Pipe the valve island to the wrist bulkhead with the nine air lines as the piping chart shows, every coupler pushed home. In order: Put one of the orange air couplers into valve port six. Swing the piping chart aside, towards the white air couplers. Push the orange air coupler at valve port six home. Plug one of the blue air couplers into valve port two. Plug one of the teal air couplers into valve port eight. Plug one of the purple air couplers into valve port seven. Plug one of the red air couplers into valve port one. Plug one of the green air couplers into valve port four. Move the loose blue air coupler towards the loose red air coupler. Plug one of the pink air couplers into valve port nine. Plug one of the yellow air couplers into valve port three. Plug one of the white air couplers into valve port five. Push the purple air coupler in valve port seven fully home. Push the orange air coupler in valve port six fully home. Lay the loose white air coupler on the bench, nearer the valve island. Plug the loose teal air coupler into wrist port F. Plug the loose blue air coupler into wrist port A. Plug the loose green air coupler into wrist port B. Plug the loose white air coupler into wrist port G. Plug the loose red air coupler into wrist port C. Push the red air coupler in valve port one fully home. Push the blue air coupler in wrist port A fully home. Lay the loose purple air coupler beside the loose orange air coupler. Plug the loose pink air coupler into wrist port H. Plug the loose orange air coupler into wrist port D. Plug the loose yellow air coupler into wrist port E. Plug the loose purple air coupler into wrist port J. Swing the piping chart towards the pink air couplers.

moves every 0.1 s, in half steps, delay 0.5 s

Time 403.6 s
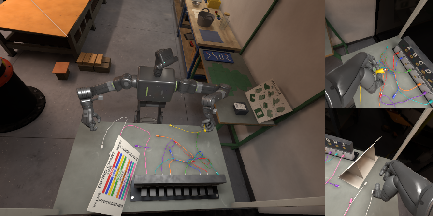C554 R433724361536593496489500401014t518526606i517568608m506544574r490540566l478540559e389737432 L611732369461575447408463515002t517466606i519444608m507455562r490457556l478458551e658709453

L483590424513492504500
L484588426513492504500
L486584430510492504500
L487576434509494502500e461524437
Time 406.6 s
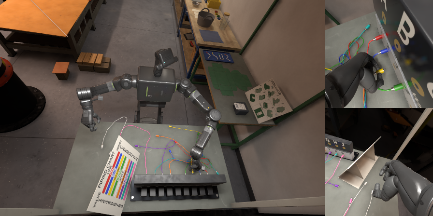C554 R433724361536593496489500401014t518526606i517568608m506544574r490540566l478540559e389737432 L603792314463585462411456490002t518466607i518444609m507455562r490457556l478458551e631724399

L502498489
L502498489t501490495i502511494
L501496487t501489494i502512493
L499496486t502487493i502514491
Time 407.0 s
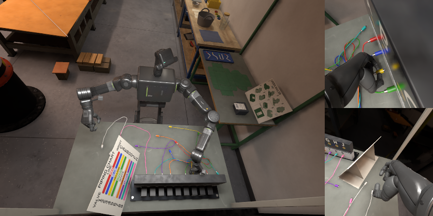C554 R433724361536593496489500401014t518526606i517568608m506544574r490540566l478540559e389737432 L604792309463585462411456490002t517466607i519444609m507455562r490457556l478458551e628725396

L501494482t502486492i502515490
L502494480t502484491i502517489
L502492486
L505494486e494490492
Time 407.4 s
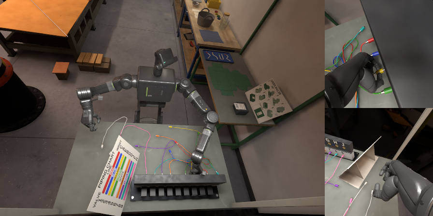C554 R433724361536593496489500401014t518526606i517568608m506544574r490540566l478540559e389737432 L604792307463585462411456490002t517466606i519444609m507455562r490457556l478458551e626725395

L505498486
L504500484
L501500484
L501498484
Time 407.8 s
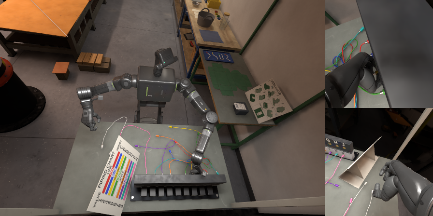C554 R433724361536593496489500401014t518526606i517568608m506544574r490540566l478540559e389737432 L604792306463585462411456489001t516466606i518444608m507455562r490457556l478458551e625725394

L501496484
hold
hold
L500496497
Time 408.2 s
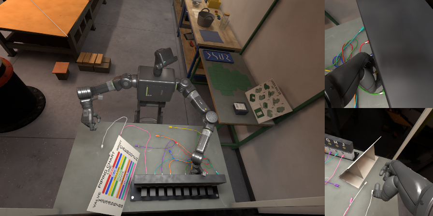C554 R433724362536593496489500401014t518526606i517568608m506544574r490540566l478540559e389737432 L604792306463585462411456489001t516466606i518444608m507455562r490457556l478458551e625724394

L499498510
L499498513
hold
hold
hold
